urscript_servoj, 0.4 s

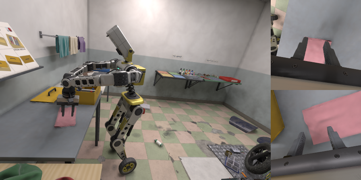R joints 84 3 -95 61 -94 79 67, 520 22 885, 4 3 -100, 14 99 3, 55. L joints 103 48 -114 84 -82 72 116, 523 292 942, 9 -1 -100, 99 -13 9, 39. Torso joints 416. Base. Camera 492 1041 1400, -45 -82 -35, -89 44 13
servoj([1.4591, 0.0474, -1.6647, 1.0587, -1.6359, 1.3863, 1.1644]) # right
rq_move(127) # right
servoj([1.8049, 0.8398, -1.9923, 1.4706, -1.4262, 1.2645, 2.0298]) # left
rq_move(165) # left
set_torso([0.416])
set_base([0.000, 0.000, 0.0000])

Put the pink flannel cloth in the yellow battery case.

servoj([1.3902, 0.0012, -1.6774, 0.9101, -1.6332, 1.3443, 1.0294]) # right
rq_move(120) # right
set_base([0.000, 0.000, 0.0003])
